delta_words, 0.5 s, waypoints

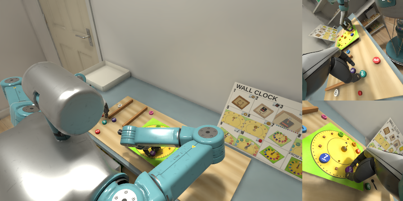R -23 747 552, 0 100 -1, 82 0 57, 10, tips 15 29 124, 16 64 125, 6 45 63. L -298 722 791, 0 100 0, -91 0 41, 19, tips 15 -23 124, 15 -71 126, 7 -43 74. Base. Camera 801, -3 62 78, 100 4 0

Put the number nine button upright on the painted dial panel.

R right 0 close 10t501513497i502489497m500500500 L right 2 down 51 away 2 tipaway 0 open 2t500502500i500500500m500500500
